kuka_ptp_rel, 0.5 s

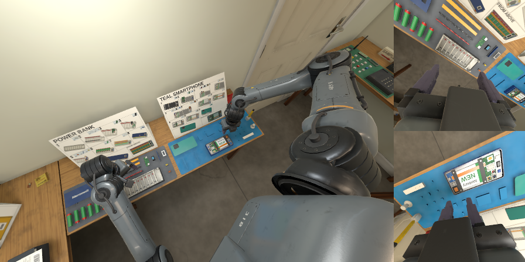R joints 31 81 -75 110 -51 -21 -33, 274 -440 105, 0 0 -100, 59 80 0, 34. L joints 17 -7 -16 94 -6 -112 23, 495 87 221, 0 0 -100, 0 -100 0, 94. Torso joints 594. Base. Head -52 66. Camera 197 -47 902, 25 -32 -91, -79 -62 0

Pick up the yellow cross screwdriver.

R: PTP_REL {A1 -3.04, A2 11.81, A3 0.20, A4 -5.85, A5 6.45, A6 13.26, A7 5.55}
